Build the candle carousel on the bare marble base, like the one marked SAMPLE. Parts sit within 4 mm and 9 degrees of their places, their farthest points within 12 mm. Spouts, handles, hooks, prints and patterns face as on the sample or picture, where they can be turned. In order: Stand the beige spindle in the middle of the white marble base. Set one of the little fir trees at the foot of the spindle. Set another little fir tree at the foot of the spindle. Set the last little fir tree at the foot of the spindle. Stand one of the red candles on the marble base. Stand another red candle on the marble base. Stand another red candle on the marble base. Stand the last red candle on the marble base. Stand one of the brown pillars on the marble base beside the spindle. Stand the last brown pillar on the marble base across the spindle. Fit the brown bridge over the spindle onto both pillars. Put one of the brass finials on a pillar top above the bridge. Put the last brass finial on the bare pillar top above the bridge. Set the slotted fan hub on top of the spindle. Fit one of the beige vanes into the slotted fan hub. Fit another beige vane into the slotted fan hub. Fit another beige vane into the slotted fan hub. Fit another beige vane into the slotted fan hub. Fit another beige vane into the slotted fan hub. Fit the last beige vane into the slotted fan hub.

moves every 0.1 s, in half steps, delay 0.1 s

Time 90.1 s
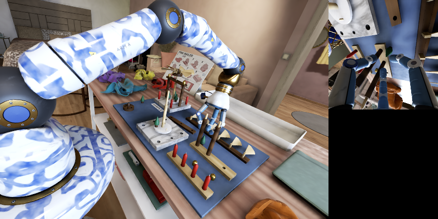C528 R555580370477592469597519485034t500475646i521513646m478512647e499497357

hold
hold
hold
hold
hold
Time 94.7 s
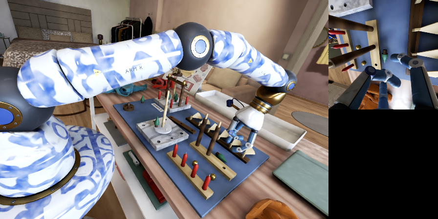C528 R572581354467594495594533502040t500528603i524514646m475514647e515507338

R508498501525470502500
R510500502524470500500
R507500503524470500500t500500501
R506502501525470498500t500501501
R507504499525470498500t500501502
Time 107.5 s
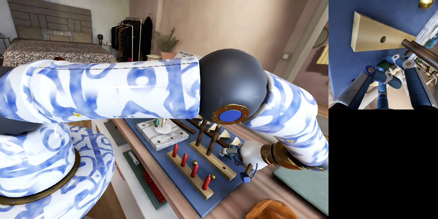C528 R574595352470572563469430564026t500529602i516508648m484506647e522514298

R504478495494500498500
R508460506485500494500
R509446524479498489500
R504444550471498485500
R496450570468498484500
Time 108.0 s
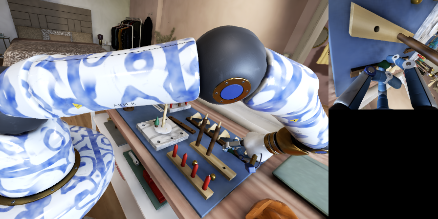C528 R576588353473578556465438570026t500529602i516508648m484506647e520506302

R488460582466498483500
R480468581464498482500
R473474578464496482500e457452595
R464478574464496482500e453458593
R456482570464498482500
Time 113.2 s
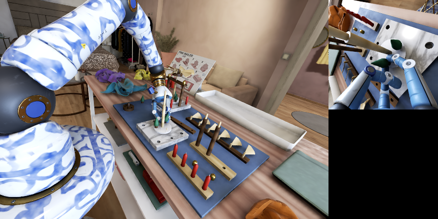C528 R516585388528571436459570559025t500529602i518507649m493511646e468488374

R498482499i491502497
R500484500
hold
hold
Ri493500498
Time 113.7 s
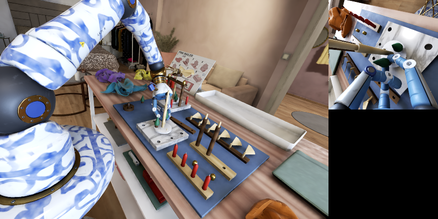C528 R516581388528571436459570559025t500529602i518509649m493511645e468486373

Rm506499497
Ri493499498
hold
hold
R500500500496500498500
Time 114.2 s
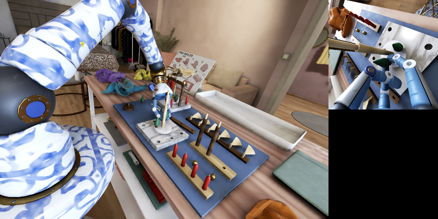C528 R516581388528571436459570559025t500529603i518509649m493511645e468486373

R501502503492500494500
R502504505485500489500
R502508505482500486500
R501510503487500490500
R500512500493500495500
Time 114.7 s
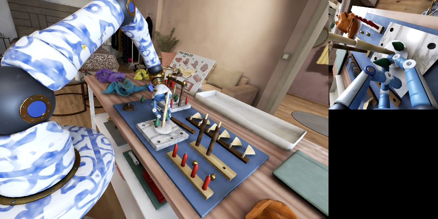C528 R517582388533563429464577552025t500529602i518509649m493511645e466492377

R500512500
R500512500
R500512500
R501512498
R503512499
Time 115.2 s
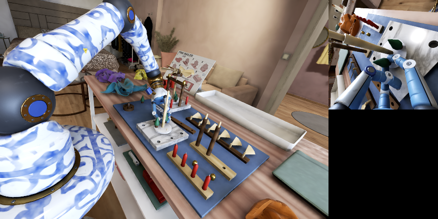C528 R517585389534560427466580550025t500529602i518509649m493511645e466495380

R504510500
hold
Rm505502499
Ri493502499m504502499
hold
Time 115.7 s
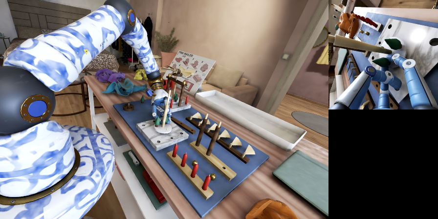C528 R517587389534560427466580550023t500529602i518507648m494509644e466496380

hold
Rt500499498i494503499
hold
hold
hold
hold
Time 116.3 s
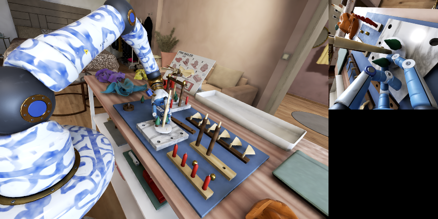C528 R517587389534560427466580550023t500528600i518507649m493509645e466496380

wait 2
R501500498
R501494498
R501484498
R501478498t500500498
R501480498t500500499i494500498m505499498
R500486500
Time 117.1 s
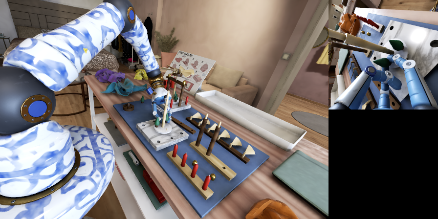C528 R517584389534560427466580550025t500528600i517509649m493511645e466495379

Rt500500501
hold
Rt500500502
hold
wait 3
R500504500498500499500
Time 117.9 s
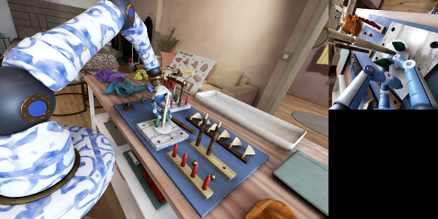C528 R517582389534560427466580550025t500528602i517509649m493511646e466494379

R498508499496500498500
R498512499
R500512500
R500512500
R500512500
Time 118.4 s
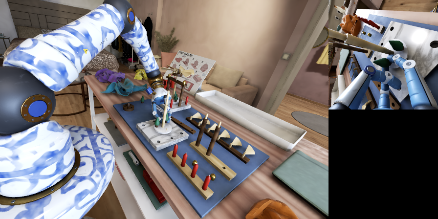C528 R517585388534558426466581548025t500528602i517509649m493511646e466496380

R500510500
R501510498
hold
R501504498t500501501i495502499
Rm505502499
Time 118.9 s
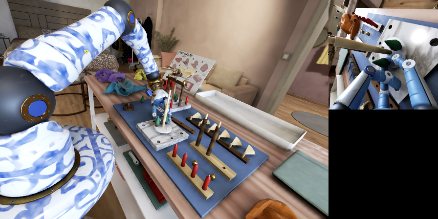C528 R517587389534558426466581548023t500528602i517507648m492509645e466497381

hold
hold
Ri506503500m495503500
Rt500500498i505503499
Ri505503499m495503499
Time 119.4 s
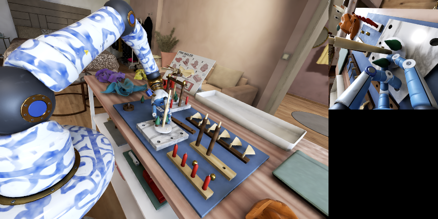C528 R517587389534558426466581549024t500529603i518507648m491509645e466497381

Ri505505499m495504499
Rt500499500i508507501m495505499
Rt500500501i510509503m496505499
hold
hold
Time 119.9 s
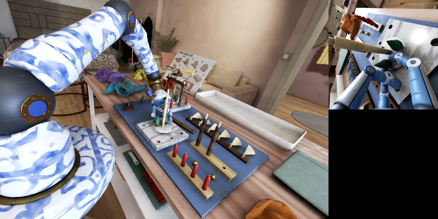C528 R518587389534558426466581548030t500528601i522509646m487511642e466497381

Rt500500501i503503503m490506504
Ri501504503m489506504
Ri500505502m490505502
Ri502509503
Ri504512503
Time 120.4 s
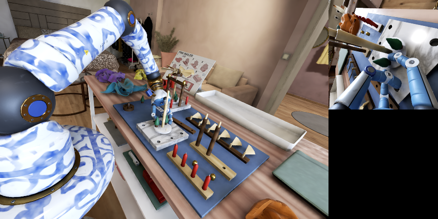C528 R517587389534558426466581548039t500528603i522508647m476519645e466497381

R499498502i506515503m499500500
R498492506i508516503
R493482512i508516503
R490476518i509514502
R491476516i506506501
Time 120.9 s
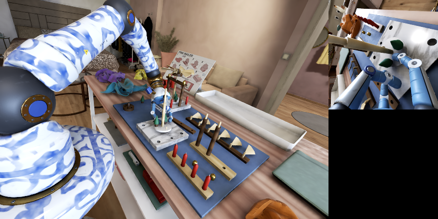C528 R516584390534558426466581548047t500529603i528520650m475519645e466497380

R495482511i500495499m500499501
Ri497492498m500497501
Ri497493498
Ri497496498m500497501
Ri497498498
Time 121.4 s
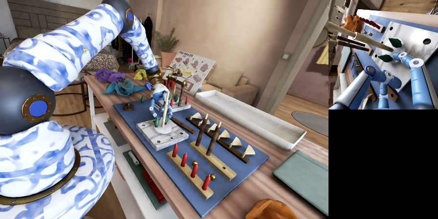C528 R516581392534558426466581548046t500529603i529517649m474517646e465496380

hold
hold
hold
R496496509504500502500t500488519i493495499m507495500
R491492520508500506500t500453542i496497499m504497500
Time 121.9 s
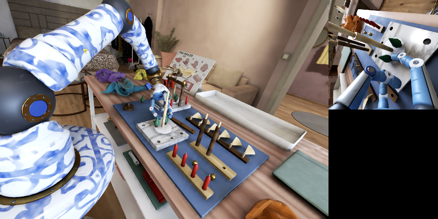C528 R515581393534559427466581549043t500528603i526515647m474515646e465496380

R483486534518500510500
R477482547527500514500t500461524
R474480554531500518500t500481507
R473480556533500519500
R476480555533500519500t500496501
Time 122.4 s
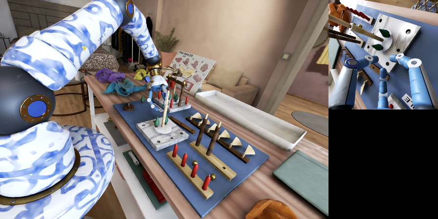C528 R510578405527576441458564564032t500478646i522512646m478512646e465491377

R475480552535500520500
R475482552537500520500
R478484551535500520500
R476490551535500520500
R474496550535500520500
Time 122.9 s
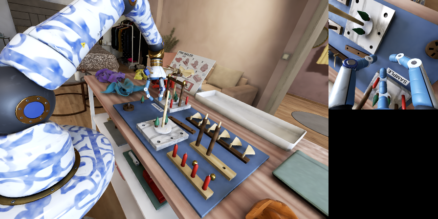C528 R503574420512594468449533579034t500475646i522512646m478512646e468484371

R473502547535500520500
R472508549537500520500
R470514548538500519500
R468514547538500519500
R466516548535500520500
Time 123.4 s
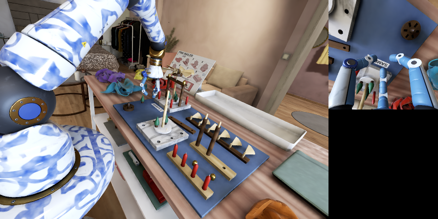C528 R495576434496600500447498585034t500475646i522512646m478512646e472480365

R465518550535498520500
R465520550533498519500
R467518547530500515500
R474514535523500512500
R484510521514500508500
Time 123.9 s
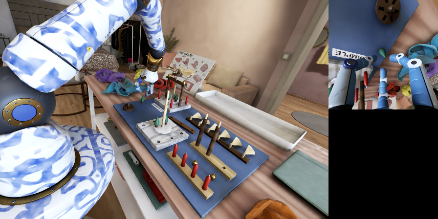C528 R486580448482594529449466579034t500475646i522512646m478512646e478481362

R493506510507500503500
R497502503504500502500
hold
hold
hold
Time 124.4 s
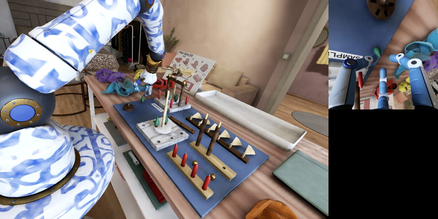C528 R485581450479592533450461577034t500475646i522512646m478512646e481482362

R498514499
R498532499
R498550499
R500560500
R500548500
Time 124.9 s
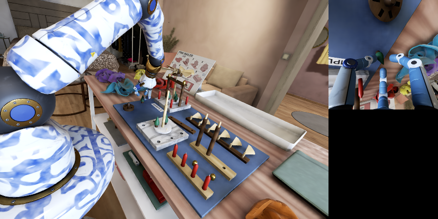C528 R485589450479592533450461577034t500475646i522512646m478512646e482485363

R500526500
R498508499
hold
hold
Rt500502500i498499500m502499500
Rt500504500i496498500m504498500
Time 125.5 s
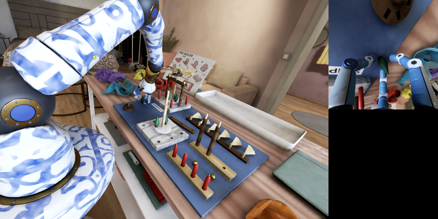C528 R485594450479592533450461577034t500476646i522512646m478512646e483488365

hold
R500500500t500504500i496498500m504498500
Rt500504500i496498500m504498500
Rt500504500i496498500m504498500
Rt500504500i496498500m504498500
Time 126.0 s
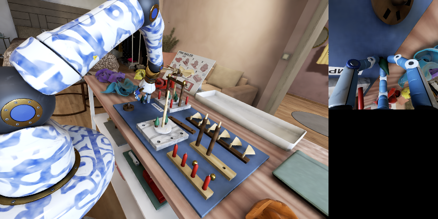C528 R484594450479592533450461577022t500482646i517510646m483510647e483488365

Rt500504500i496498500m504497500
Rt500502499i497498498m503498498
Rt500504498i493496496m508495496
Rt500508496i489494494m512493493
Rt500508496m511494494
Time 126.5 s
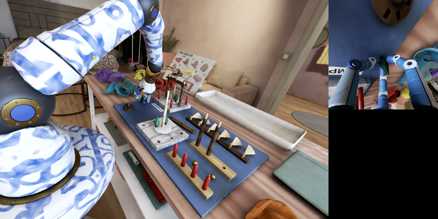C528 R484594450479592533450461577018t500483646i515508646m485508647e483488365

Ri490495495
Rm510495495
hold
hold
R500490500
R502478494
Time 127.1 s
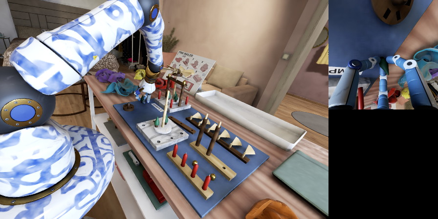C528 R484594450479592533450461577017t500484646i515508646m486508646e483488365

R513462464
R526454431498498499500
R525450408
R515452400
R508458392496500498500e480436421
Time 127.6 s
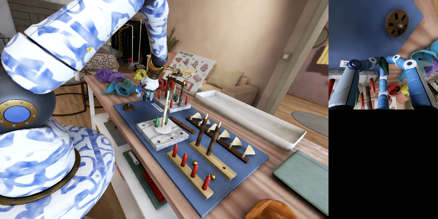C528 R488583435480592533449461577017t500484646i515508646m486508646e484478354

R503462388e471440422
R499466388
R500468389497498501500
R505470389496498500500
R507474388496498500500
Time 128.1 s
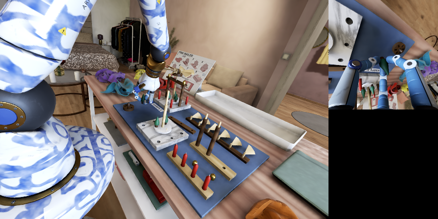C528 R489574406481593532449463577017t500484646i515508646m486508646e477463333

R515476386m509494495
R525478389496498498500
R538482392
R552488400496498500500
R571494413
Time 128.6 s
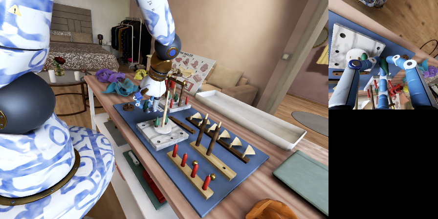C528 R495568377482594530447465578017t500484646i514508646m486508646e464455317

R588500429
R598514460496500498500
R597530492
R567546531
R532556557499500497500
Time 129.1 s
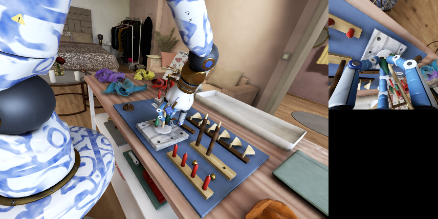C528 R517572365481594528447467578017t500484646i514508646m486508646e476459313

R504546556
R490530539499500497500
R489514519
hold
hold
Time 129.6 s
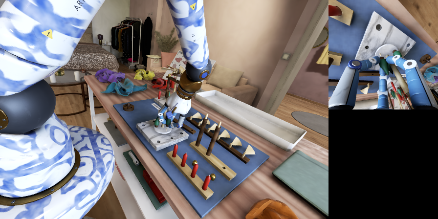C528 R518580376482595527446468578017t500484646i514508646m486508646e486465319

hold
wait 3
R500506500
R500514500i491495496
R500518500499498502500
R500514500
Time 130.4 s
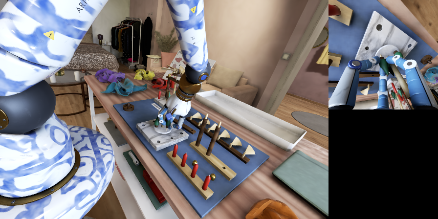C528 R518582376482595527446468578017t500484646i515508646m486508646e487465319

R499512502500500500500
R498512499
R498510499
R501508498
hold
